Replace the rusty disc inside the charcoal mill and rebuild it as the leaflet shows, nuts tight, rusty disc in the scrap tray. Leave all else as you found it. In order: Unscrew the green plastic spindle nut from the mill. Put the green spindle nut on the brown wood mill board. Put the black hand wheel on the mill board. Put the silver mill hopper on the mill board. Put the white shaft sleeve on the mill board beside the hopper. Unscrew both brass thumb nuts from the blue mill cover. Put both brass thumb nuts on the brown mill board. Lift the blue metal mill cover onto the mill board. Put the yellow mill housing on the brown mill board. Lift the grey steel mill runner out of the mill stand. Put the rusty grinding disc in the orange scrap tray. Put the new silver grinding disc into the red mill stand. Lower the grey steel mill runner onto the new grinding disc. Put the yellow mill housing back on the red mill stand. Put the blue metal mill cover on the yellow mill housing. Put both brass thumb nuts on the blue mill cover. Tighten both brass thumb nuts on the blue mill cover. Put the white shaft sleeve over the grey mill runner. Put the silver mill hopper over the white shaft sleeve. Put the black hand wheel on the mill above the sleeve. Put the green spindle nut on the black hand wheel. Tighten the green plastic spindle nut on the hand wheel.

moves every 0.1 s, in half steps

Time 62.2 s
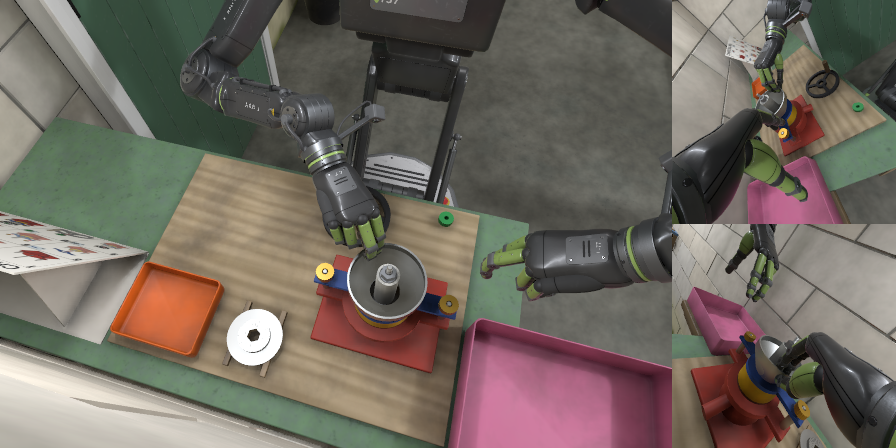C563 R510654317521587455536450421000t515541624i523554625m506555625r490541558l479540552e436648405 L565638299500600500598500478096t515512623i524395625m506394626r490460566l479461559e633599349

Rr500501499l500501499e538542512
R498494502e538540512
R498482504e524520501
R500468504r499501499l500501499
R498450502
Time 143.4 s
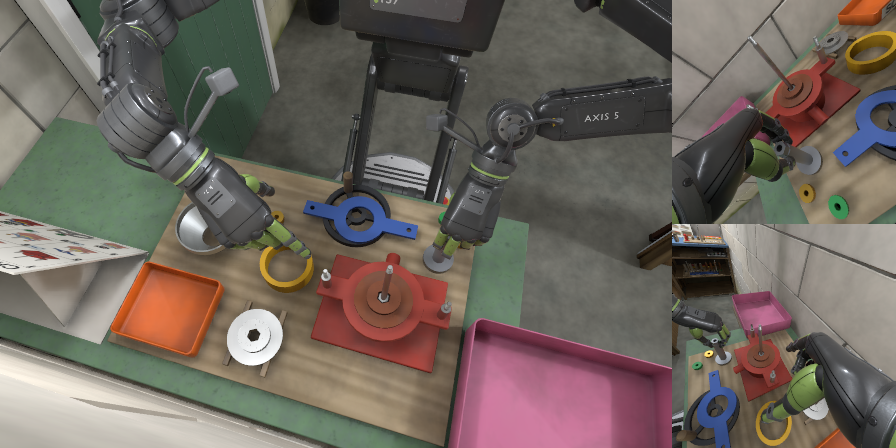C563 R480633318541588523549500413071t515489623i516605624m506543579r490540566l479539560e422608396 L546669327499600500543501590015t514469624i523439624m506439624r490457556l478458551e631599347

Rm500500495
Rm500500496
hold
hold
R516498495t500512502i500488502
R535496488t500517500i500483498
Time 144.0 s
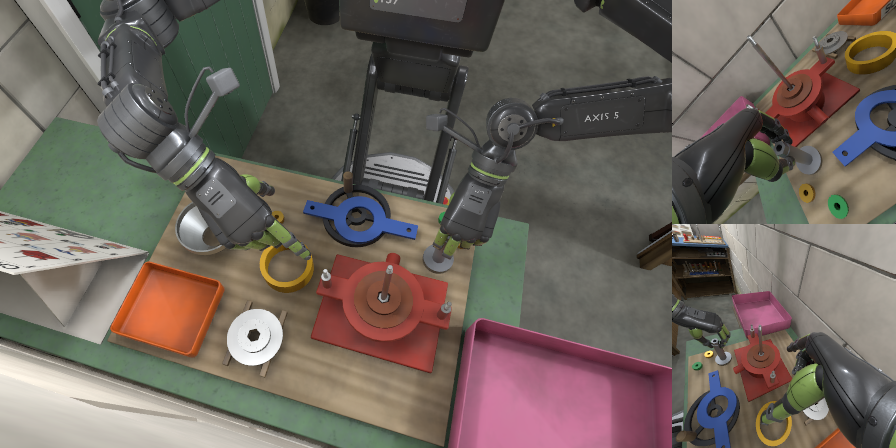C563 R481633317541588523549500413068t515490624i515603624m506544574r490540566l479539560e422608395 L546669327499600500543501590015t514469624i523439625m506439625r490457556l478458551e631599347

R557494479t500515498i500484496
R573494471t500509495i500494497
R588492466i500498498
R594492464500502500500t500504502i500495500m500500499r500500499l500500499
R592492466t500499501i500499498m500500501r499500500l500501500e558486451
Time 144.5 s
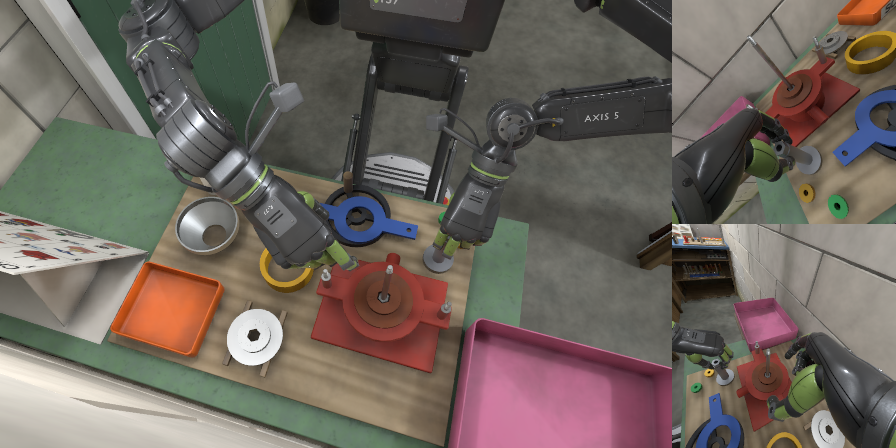C563 R501632309541588523549500413043t515507621i515586621m506544574r490540566l479539560e434607384 L546669327499600500543501590015t514469624i523439625m506439624r490457556l478458551e631599347

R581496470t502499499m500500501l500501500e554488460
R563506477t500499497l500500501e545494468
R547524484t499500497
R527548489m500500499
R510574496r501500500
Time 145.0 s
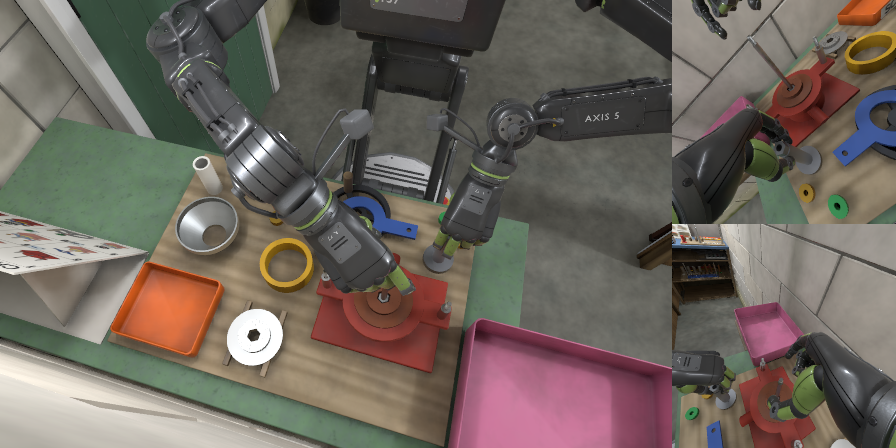C563 R517637303541588523549500413043t515507619i515586620m506544575r490540566l479539560e445607376 L546669327499600500543501590015t514468624i523438625m506439625r490457556l478458551e631599347

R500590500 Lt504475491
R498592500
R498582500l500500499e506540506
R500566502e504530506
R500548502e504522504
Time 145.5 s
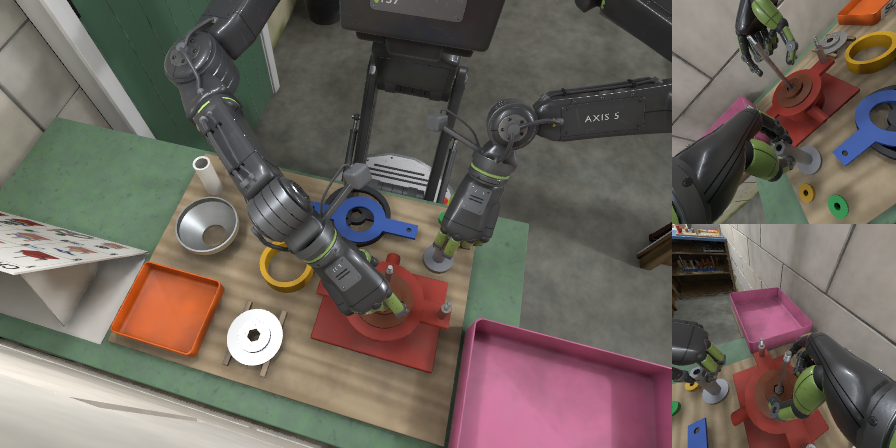C563 R517659303541588523549500413043t515507619i515586620m506544574r491540566l479539560e446619378 L546669327499600500543501590015t515469624i523438625m506439624r490457556l478458551e631599347

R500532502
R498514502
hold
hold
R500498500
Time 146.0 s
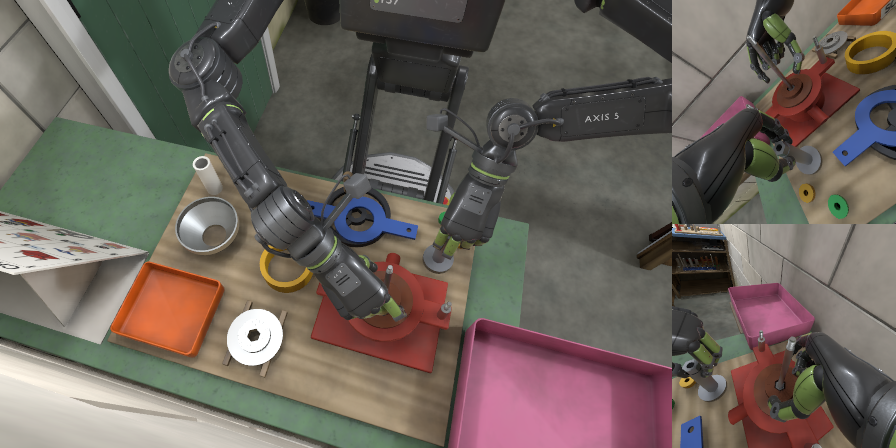C563 R517664303541588523549500413043t515507619i515586620m506544574r491540566l479539559e446621378 L546669327499600500543501590015t515469624i523438625m506439624r490457556l478458551e631599347

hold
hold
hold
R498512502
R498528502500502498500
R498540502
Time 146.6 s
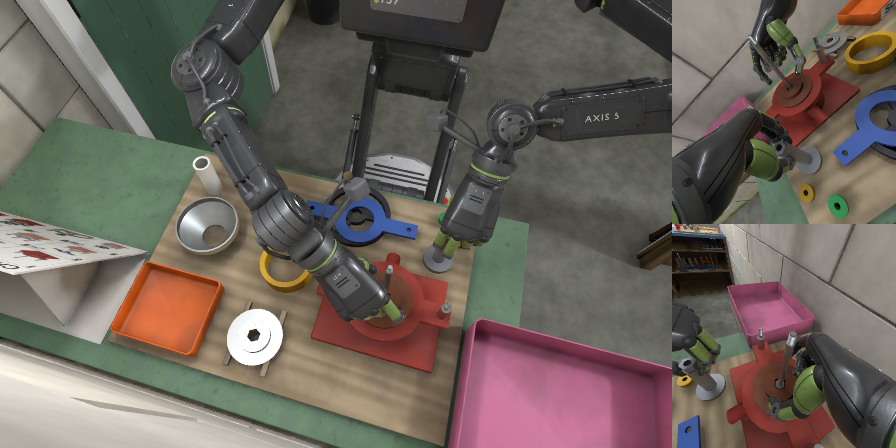C563 R517667303541588523548500412043t515507619i515586620m506544574r491540566l479539559e447623379 L546669327499600500543501590015t515469624i523438625m506439624r490457556l478458551e631599347

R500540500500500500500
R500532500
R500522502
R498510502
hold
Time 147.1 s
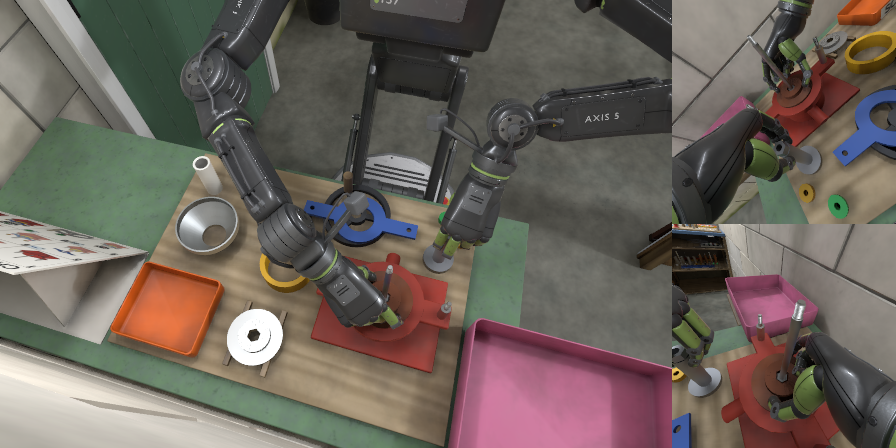C563 R517674303542588523548500412043t515507619i515586620m506544574r491540566l479539559e449627379 L546669327499600500543501590015t515469624i523438625m506439624r490457556l478458551e631599347

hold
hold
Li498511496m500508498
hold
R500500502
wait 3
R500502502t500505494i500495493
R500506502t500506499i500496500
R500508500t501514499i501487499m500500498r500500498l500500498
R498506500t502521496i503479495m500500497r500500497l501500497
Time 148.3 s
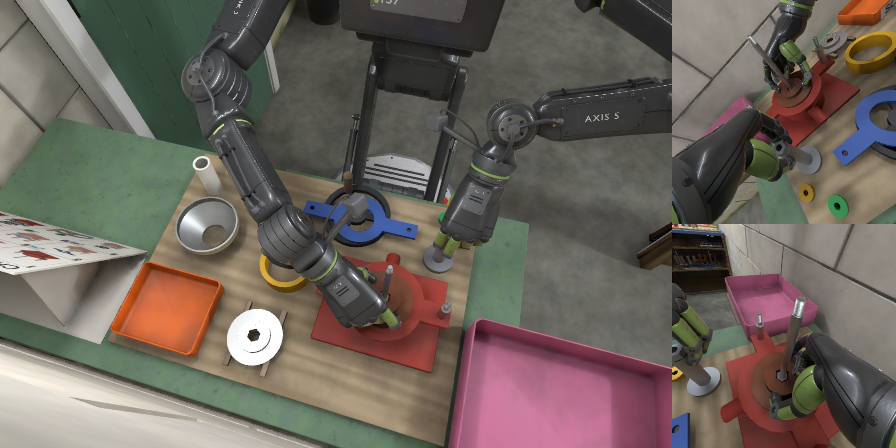C563 R517675303542588523548500412036t516511616i515581618m506544574r491540566l478539559e449627379 L546669327499600500543501590015t515469624i523438624m506439625r490457556l478458551e631599347

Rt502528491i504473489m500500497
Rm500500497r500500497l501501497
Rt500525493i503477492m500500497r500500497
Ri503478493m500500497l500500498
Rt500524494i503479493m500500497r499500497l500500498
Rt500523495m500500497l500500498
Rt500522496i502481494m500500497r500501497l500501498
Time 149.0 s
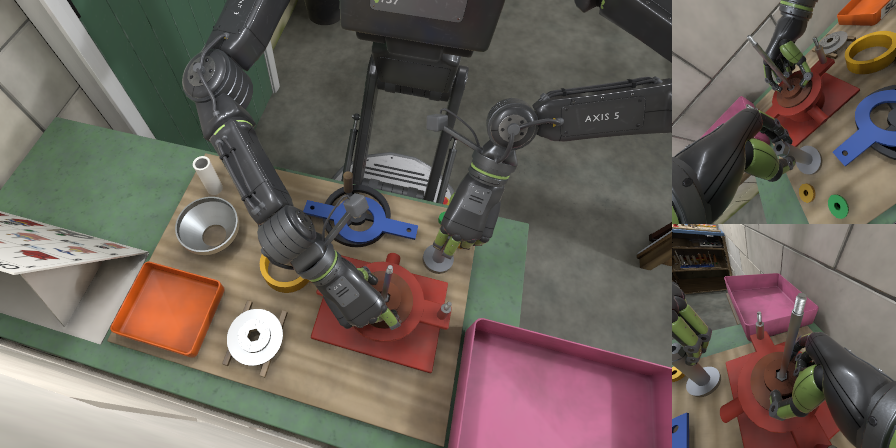C563 R517676303542588523548500412033t517513614i516578616m506544567r490540559l479540553e449628379 L546669327499600500543501590015t515469624i523438624m506439625r490457556l478458551e631599347

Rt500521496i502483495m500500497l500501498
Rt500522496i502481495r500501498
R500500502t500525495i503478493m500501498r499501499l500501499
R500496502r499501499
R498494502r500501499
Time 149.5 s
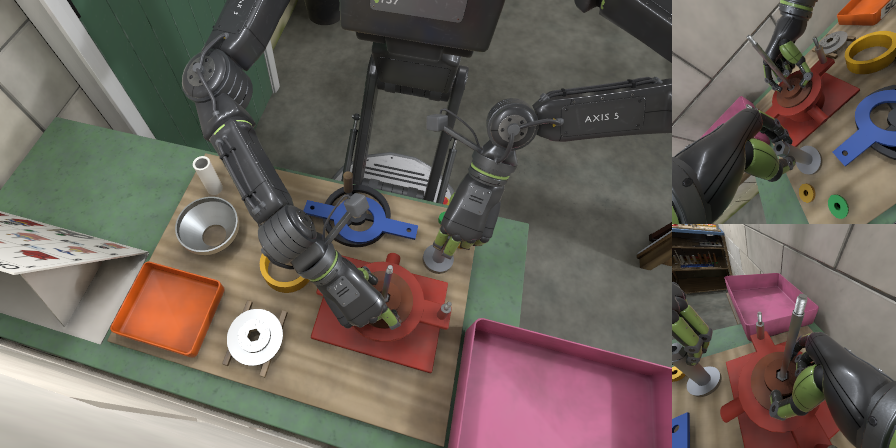C563 R517675303541588523548500412033t516514614i515578616m506545563r490541557l478541551e449627379 L546669327499600500543501590015t515469624i523438624m506439625r490457556l478458551e631599347

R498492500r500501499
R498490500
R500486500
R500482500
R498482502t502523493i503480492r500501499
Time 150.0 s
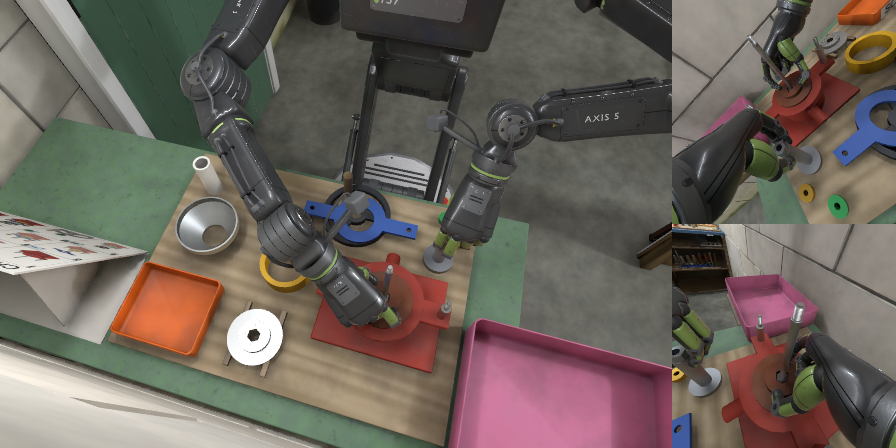C563 R517674303541588523548500412029t515516615i516576616m506545563r490542556l478542551e449627379 L546669327499600500543501590015t515469624i523438624m506439625r490457556l478458551e631599347

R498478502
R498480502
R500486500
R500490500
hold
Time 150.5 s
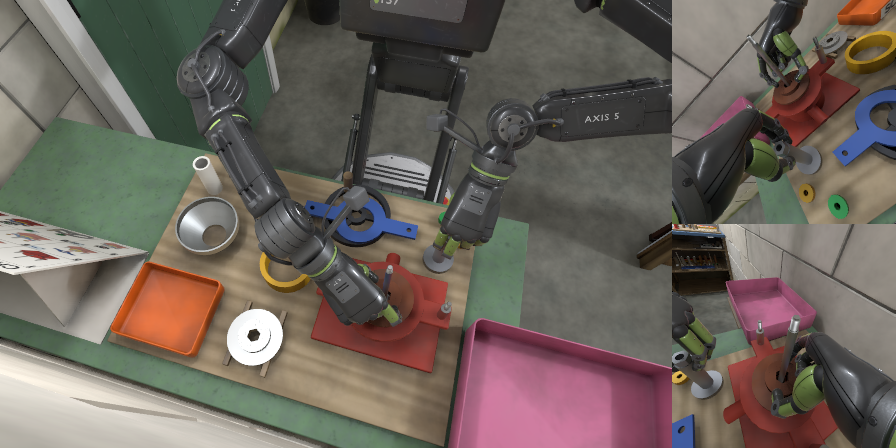C563 R517671303541588523548500412029t515516615i516576616m506545563r490543556l478542551e448625379 L546669327499600500543501590015t515469624i523438624m506439625r490457556l478458551e631599347

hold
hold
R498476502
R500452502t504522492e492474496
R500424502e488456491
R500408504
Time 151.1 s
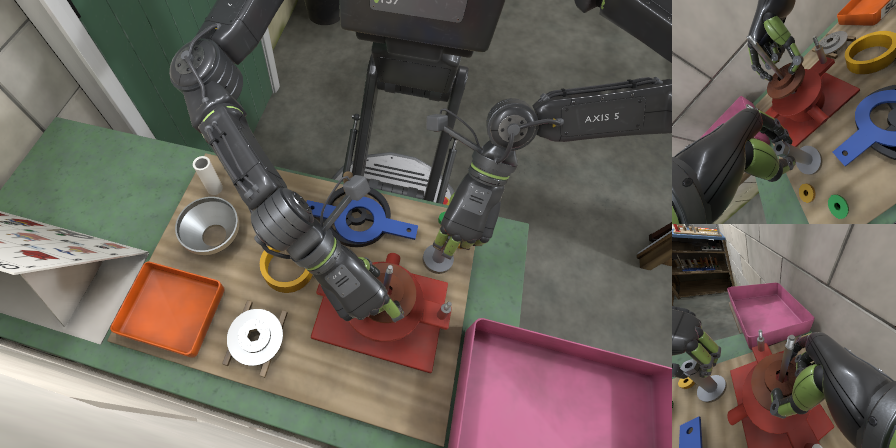C563 R517662303541588523548500412029t517516614i516577616m506545563r490543556l478542551e446620378 L546669327499600500543501590015t515469624i523439624m506439625r490457556l478458551e631599347

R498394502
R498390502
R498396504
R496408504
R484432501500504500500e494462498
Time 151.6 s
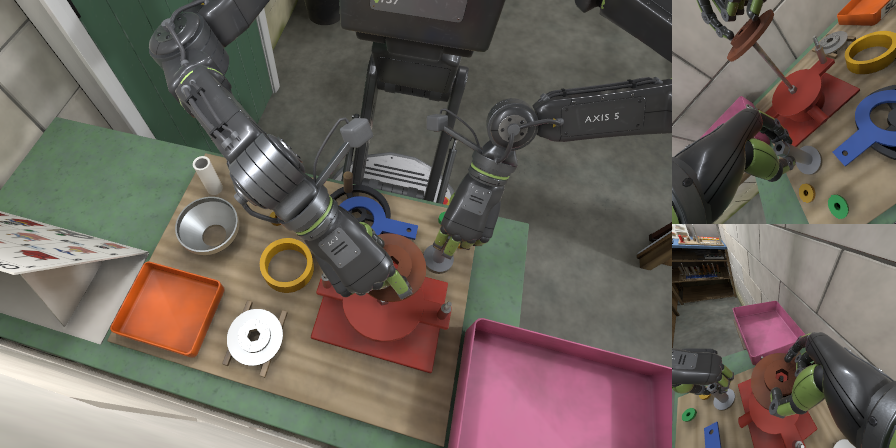C563 R516636303541588522548500412030t517516614i516577616m506545563r490543556l478542551e444608377 L546669327499600500543501590015t515469624i523438624m506439625r490457556l478458551e631599347

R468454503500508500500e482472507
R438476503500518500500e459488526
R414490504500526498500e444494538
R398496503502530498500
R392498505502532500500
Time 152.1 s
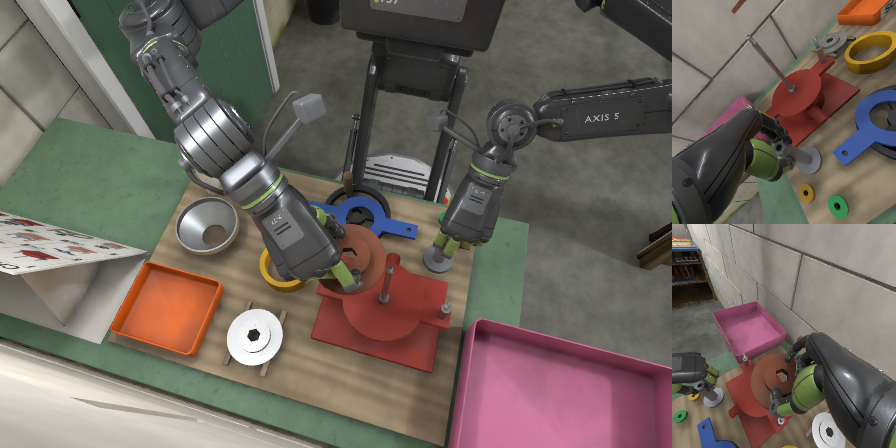C563 R499630303545588515531500405030t518516614i516577616m506545563r490543556l478542551e433604384 L546669327499600500543501590015t515469624i523439624m506439625r490457556l478458551e631599347

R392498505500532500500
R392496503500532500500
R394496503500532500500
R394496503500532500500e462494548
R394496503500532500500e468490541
